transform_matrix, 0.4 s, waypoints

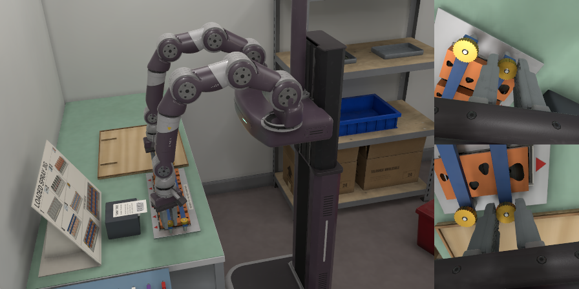R 453 -201 52, 0 0 -100, 100 6 0, 23. L 454 194 51, 1 0 -100, 95 32 1, 23. Base. Camera 498 1472 1031, -15 -86 -48, -98 20 -5
right matrix: -0.061 0.998 -0.003 0.453 0.998 0.061 0.004 -0.201 0.004 -0.003 -1.000 0.052; gripper: 0.023
left matrix: -0.315 0.949 0.009 0.454 0.949 0.315 0.004 0.194 0.001 0.010 -1.000 0.051; gripper: 0.023
base: 0.000 0.000 0.000

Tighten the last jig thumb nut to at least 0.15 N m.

right matrix: 0.546 0.838 -0.010 0.453 0.838 -0.546 0.001 -0.200 -0.005 -0.009 -1.000 0.052; gripper: 0.014
left matrix: 0.431 0.903 0.008 0.454 0.903 -0.431 -0.001 0.194 0.002 0.008 -1.000 0.052; gripper: 0.013
